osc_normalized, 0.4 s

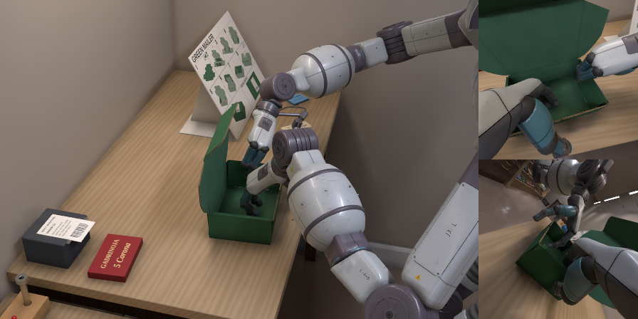R 668 -63 48, 32 26 -91, -9 96 25, 2, tips 19 44 150, 24 75 153, 9 58 78. L 563 48 51, -27 -39 -88, -93 -12 34, 87, tips 21 -7 153, 30 -109 154, 3 -119 156. Base. Camera 327 1342 1028, 21 -81 -54, -97 -26 1

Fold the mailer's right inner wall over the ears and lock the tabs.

[0.000, 0.000, 0.000, 0.000, 0.000, 0.000, 1.00, 0.000, 0.000, 0.000, 0.000, 0.000, 0.000, 0.000, 0.000, 0.000, -0.067, -0.331, -0.072, 0.009, -0.458, 0.214, -0.52, 0.000, 0.000, 0.000, 0.000, 0.000, 0.000, 0.010, 0.041, 0.000, 0.000, 0.000, 0.000]
